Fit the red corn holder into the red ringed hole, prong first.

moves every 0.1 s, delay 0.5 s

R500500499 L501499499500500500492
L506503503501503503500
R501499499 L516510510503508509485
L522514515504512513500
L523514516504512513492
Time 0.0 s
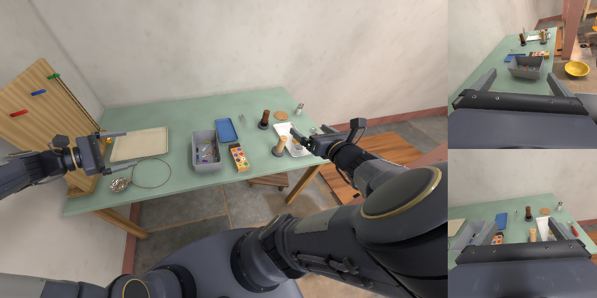C550 R573597354482530594598503518110e540532255 L421605339575534557546535418110e405541247

L523515516504513513500
L522514516504512513492
L522514516504512513500
L522514515504512513492
L522515515504512514500
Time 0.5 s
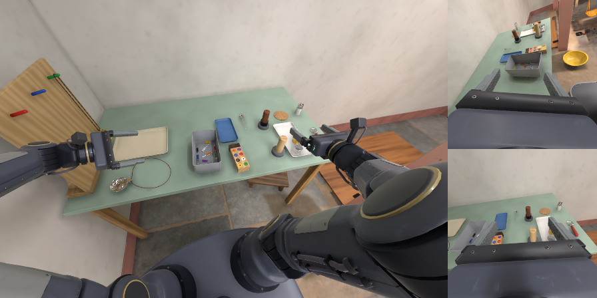C550 R573597354482530594598503518110e540532255 L429610345577544547527545415087e404543254

L521514515503512514492
L521514516503512513500
L521514516504512513493
L521515515504513513500
L521514515504513513492
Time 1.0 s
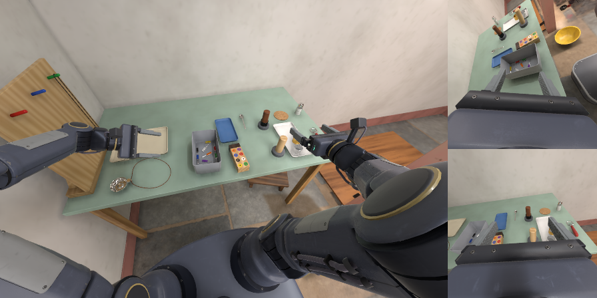C550 R573597354482530594598503518110e540532255 L441619354573559533495553416071e406546266

L520514516504512513500
L520514516504512513492
L520514517504512513500
L519514517504512513492
L520514516504512513500
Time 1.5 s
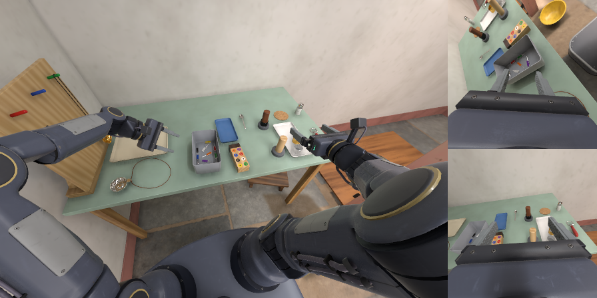C550 R573597354482530594598503518110e540532255 L452627363563575521462553425048e413550279

L520514516505512513493
L520513517505512513500
L519513517504512513492
L519514518504512513500
L519513517504512513492
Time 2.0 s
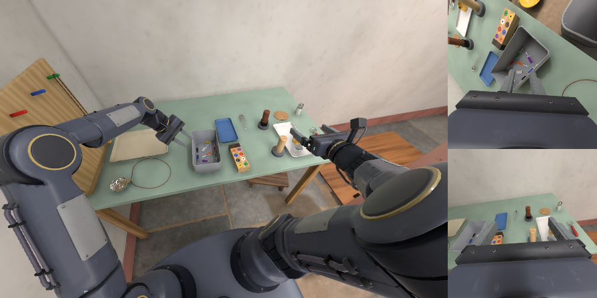C550 R573597354482530594598503518110e540532255 L463635372547587514434545440032e425555292

L519513517504513514500
L518513517504512513492
L519513518505512513500
L519512518505512513500
L516510514503510510500
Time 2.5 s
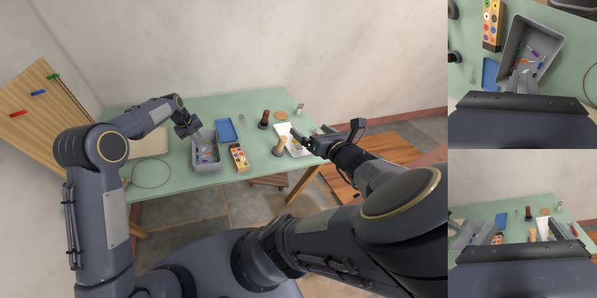C550 R573597354482530594598503518110e540532255 L473643382528595512413530461008e440563302

L508505507502506506500
L502501503
L500499500
hold
hold
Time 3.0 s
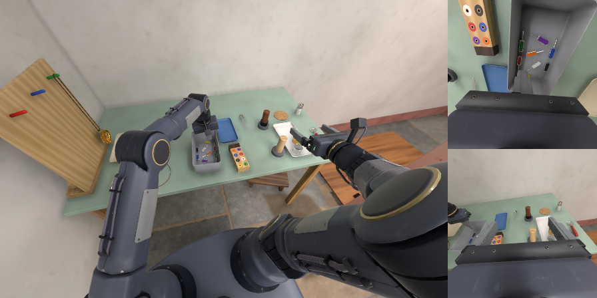C550 R573597354482530594598503518110e540532255 L483649391508599514402511483000e456575310

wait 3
L499499498
L499498498
hold
hold
L500503499
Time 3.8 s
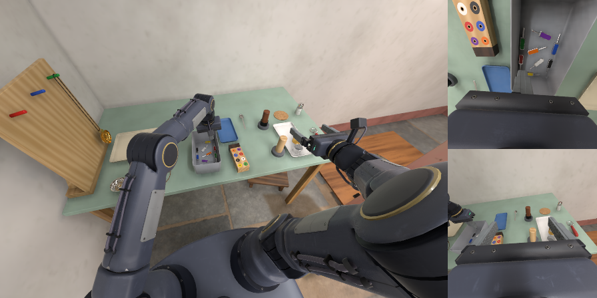C550 R573597354482530594598503518110e540532255 L484650392506599515401509485000e458576310

L501522502
L502542505
L502551506
L502548506
L501535504
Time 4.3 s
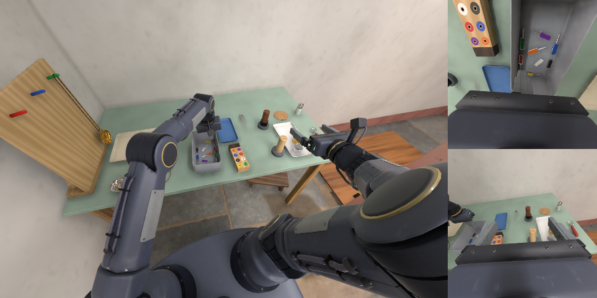C550 R573597354482530594598503518110e540532255 L484650392506599515401509485000e458576310

L500520502
L497507499
L493503497
L489503497
L488502497499500500522
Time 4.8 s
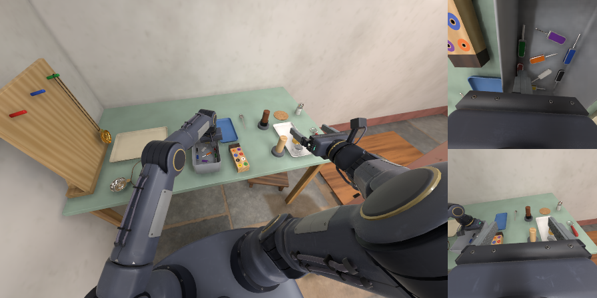C550 R573597354482530594598503518110e540532255 L485674395506599515401508485000e460591315

L493495496499500501500
L500489496
L503489497500500501500
L502495496500500501500
hold
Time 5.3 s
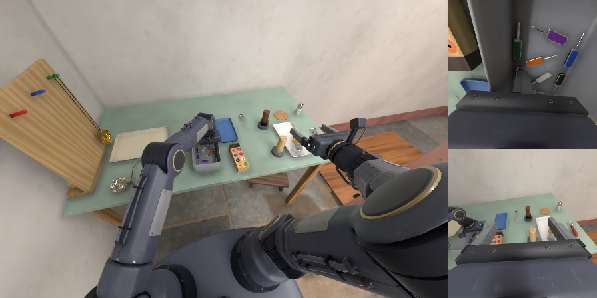C550 R573597354482530594598503518110e540532255 L482675396507599515402509485000e458590316

hold
hold
hold
hold
L501503500501502500500
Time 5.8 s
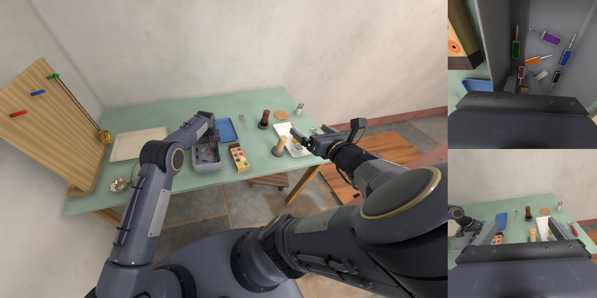C550 R573597354482530594598503518110e540532255 L482672394505599514401507485022e458588315

L502507501501503501500
L501510501
L500509500500501500500
hold
L499501499
hold
L499501499500500500478
hold
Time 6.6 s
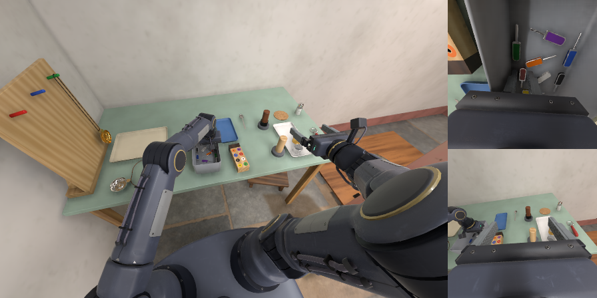C550 R573597354482530594598503518110e540532255 L483676395505599515401507488022e459591316

hold
hold
hold
hold
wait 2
L498479496
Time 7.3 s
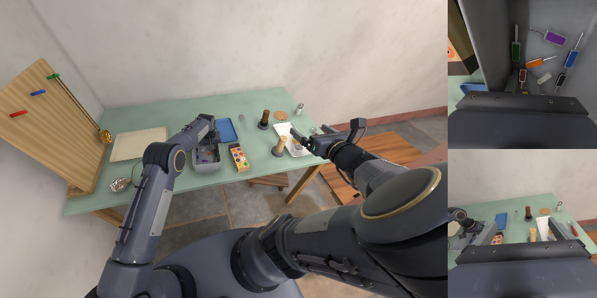C550 R573597354482530594598503518110e540532255 L483676395505599515401507488013e459591316

L497458493
L497446492
L498451491500499500500
L502458493500495496500
L506469493500492491500
L509484494501489488500
R499499499 L510494495502487487500
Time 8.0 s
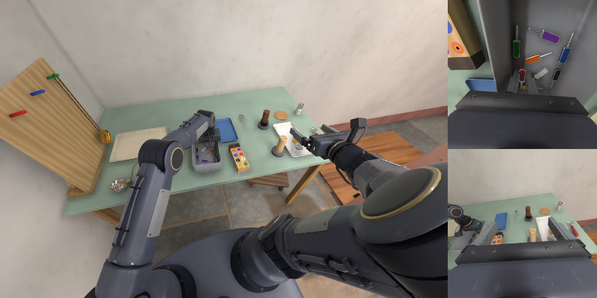C550 R573597354482530594598503518110e540532255 L482665394505599515401507488013e458581312

L511499496502486486500
L511499497502486486500
L511500496501486486500
L511499496501487486500
L511499497502487486500
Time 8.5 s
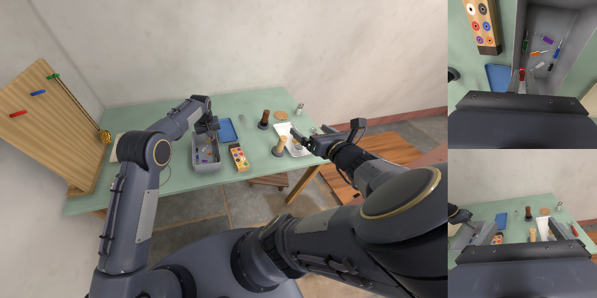C550 R573597354482530594598503518110e540532255 L485649390516597518405520475013e453570307

L510499497502487487500
L511499497502486486500
L510498497502486486500
L509498497501487486500
L510498497501487486500
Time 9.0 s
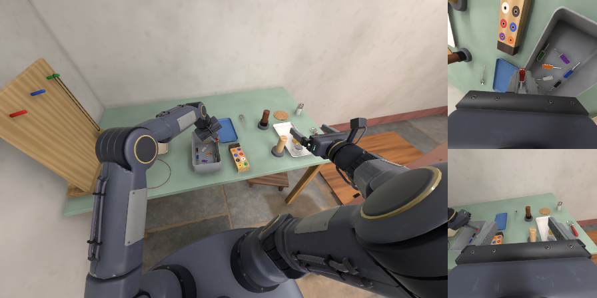C550 R573597354482530594598503518110e540532255 L491649389534590527423543453013e447566305

L510499497502486487500
L509499497502486487500
L509498497502487486500
L509498498502487486500
L509498498502487487500
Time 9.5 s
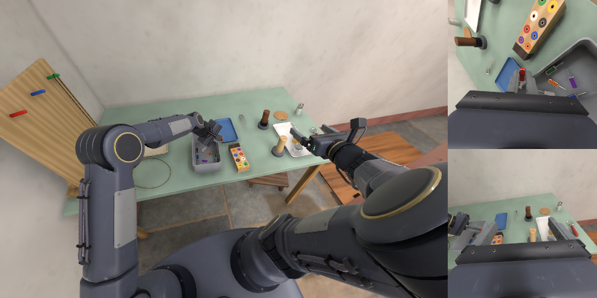C550 R573597354482530594598503518110e540532255 L497649388548579539450561438013e441563303

L509499497501487487500
L509499497501486486500
L508498497502487486500
L508499497502487486500
L508498498502487487500
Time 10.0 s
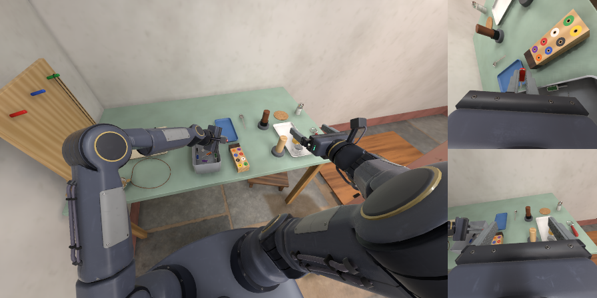C550 R573597354482530594598503518110e540532255 L503648387554564555484572432013e433565303

L508498497502486486500
L508498497502486486500
L507498497502487486500
L507499497502487486500
L507499497502486487500
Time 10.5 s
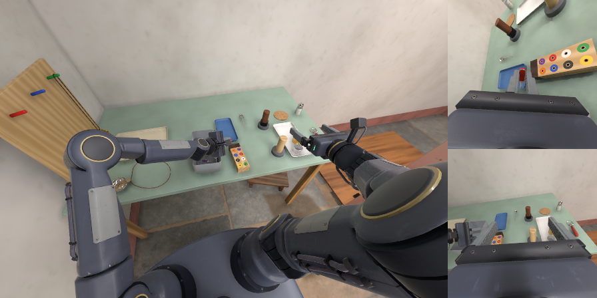C550 R573597354482530594598503518110e540532255 L507648386552549570520573434013e423578309

L508499497502486487500
L507498497502486486500
L506499497502487486500
L507500496502487486500
L506499496502486487500
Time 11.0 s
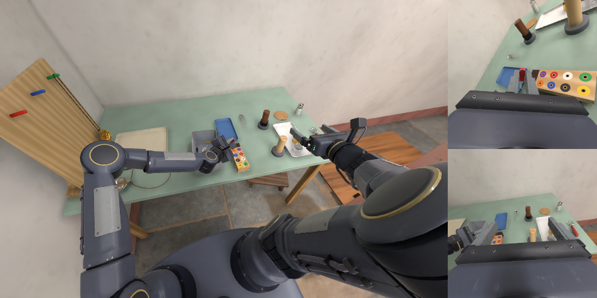C550 R573597354482530594598503518110e540532255 L511648385543535583553565446013e420594314

L506499496502486487500
L506499496502486486500
L505500496502486487500
L506500496502487487500
L506500496502486486500
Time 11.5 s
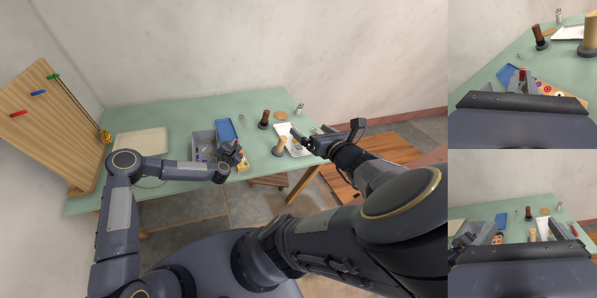C550 R573597354482530594598503518110e540532255 L515648384528523593580549464013e428607319

L505500495501486486500
L506500495501487487500
L506501495502487487500
L505509495502488488500
L503516496501490490500e523510497
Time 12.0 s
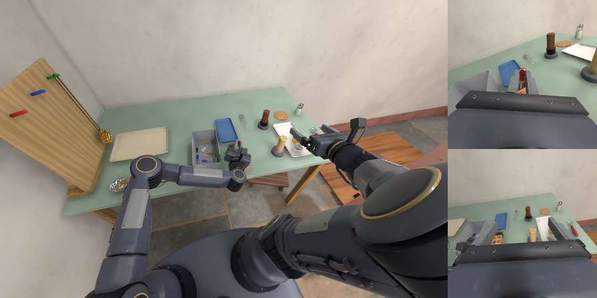C550 R573597354482530594598503518110e540532255 L518648383508516598596527488013e440618320

L502513497501494494500e516501498
L501506498e508497499
L499502499e502498500
Le500498500
Re499502499
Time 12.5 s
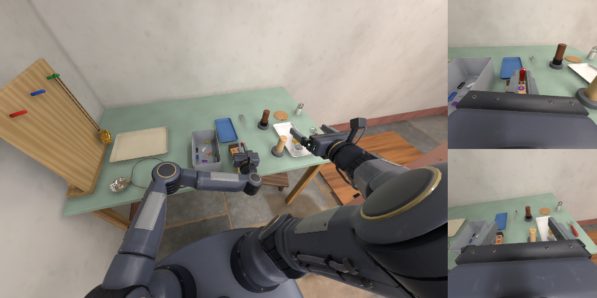C550 R573597354482530594598503518110e540532255 L521651381488514598599504512013e453626319

hold
hold
hold
hold
L500502499
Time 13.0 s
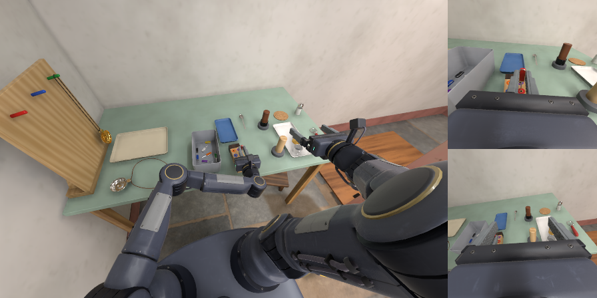C550 R573598354482530594598503518110e540532255 L522654380484514598599500516013e455626319

L501505499
L501509499e504502499
L500510499e504498500
Re500501500 L499506499
hold
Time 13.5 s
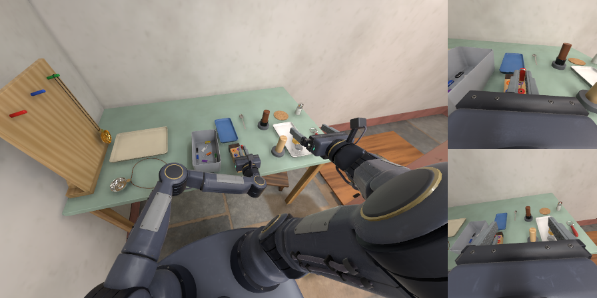C550 R573597354482530594598503518110e540532255 L522654380484514598599500516013e455625319

hold
hold
L499505499
L499511499
L499512499
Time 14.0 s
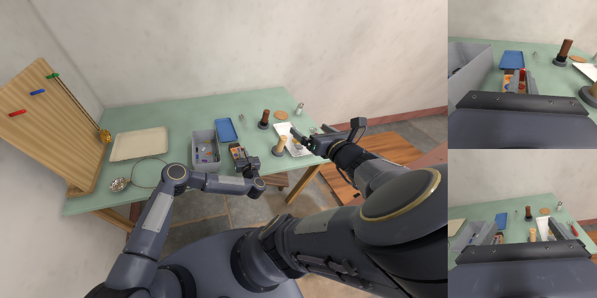C550 R573597354482530594598503518110e540532255 L522658381485514598599500516013e457625319

L499510499e504502499
Le503497500
L499503500
hold
hold
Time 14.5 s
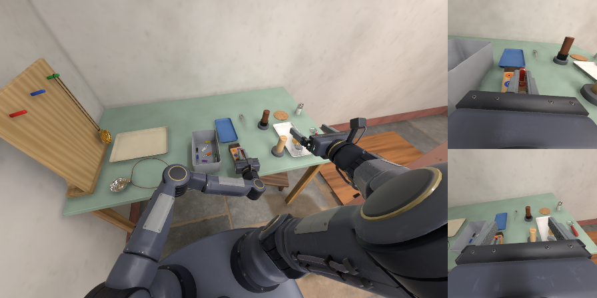C550 R573597354482530594598503518110e540532255 L522662381485514598599500516013e457627319

L499502500499500500515
L499501500499500500521
hold
hold
hold
L500496496
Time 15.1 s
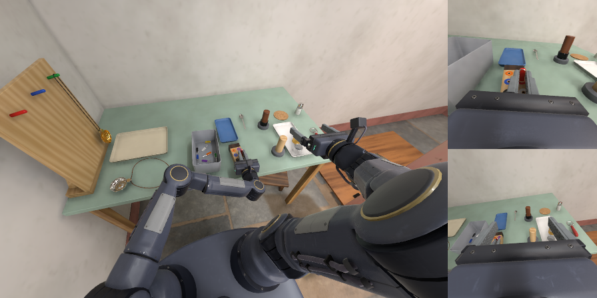C550 R573597354482530594598503518110e540532255 L522662381485513598599500515013e458626319

L502489484
L504480472
L505470468
L505464470
L504461471
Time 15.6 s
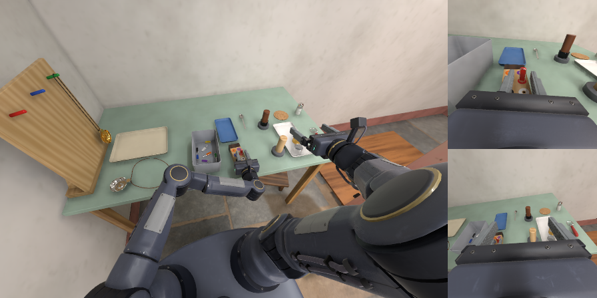C550 R573597354482530594598503518110e540532255 L522663380485514598599500516034e458626319

L504463473
L502477482
L500492493
L499498499
hold
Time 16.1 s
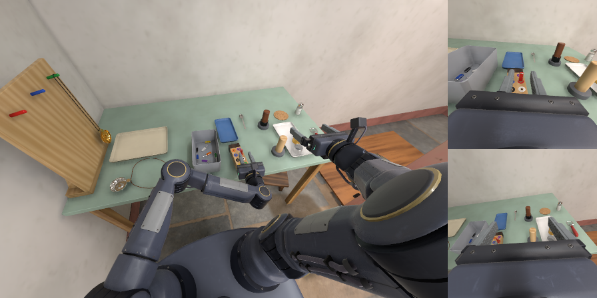C550 R573597354482530594598503518110e540532255 L524647365485514598599500515034e459618319

L500499499
hold
hold
hold
hold
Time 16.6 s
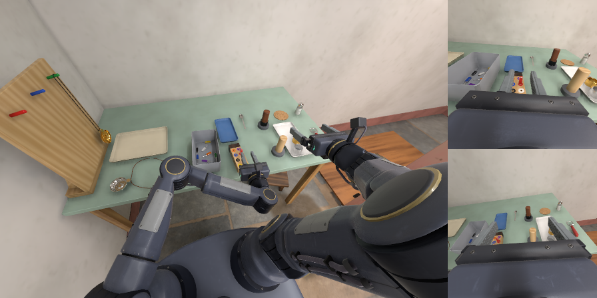C550 R573597354482530594598503518110e540532255 L525641361485514598599500515034e460615319

hold
hold
hold
hold
hold
